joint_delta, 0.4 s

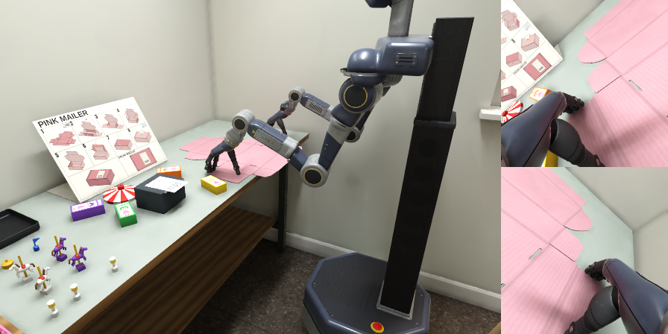R joints 28 31 -32 90 13 -83 7, 557 -231 798, -7 0 -100, 100 0 -7, 96, tips 15 -12 123, 21 106 124, 4 106 125, -13 107 122, -28 104 102. L joints -4 28 12 90 -1 -84 -9, 556 229 798, -7 0 -100, -100 0 7, 96, tips 15 12 123, 21 -106 124, 4 -107 125, -13 -107 122, -28 -104 102. Torso joints 514. Base. Camera -108 1184 1324, 46 -79 -41, -87 -49 -2

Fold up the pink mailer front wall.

R531433497587482462480500t500500500i500500500m500497501 L494437503587510465503500t500500500i500501500m500504501 B500500500
